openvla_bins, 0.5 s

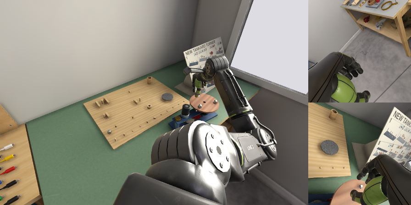R 209 -52 757, 1 77 64, -7 -64 77, 14, tips 15 26 124, 15 67 125, 6 43 74, -10 40 66, -21 39 59. L -374 567 -197, -1 77 64, 91 -27 33, 41, tips 15 -19 124, 21 -75 125, 4 -75 125, -13 -75 121, -28 -76 109. Base. Head -70 40. Camera 592, 0 -77 -64

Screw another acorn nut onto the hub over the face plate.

132 140 112 128 100 105 39 128 127 128 128 129 129 127 128 129 129 128 129 128 128 128 128 128 128 128 128 128 107 128 128 128 128 128 128 128 128 128 128 128 128 128 128 128 128 128 128 128 128
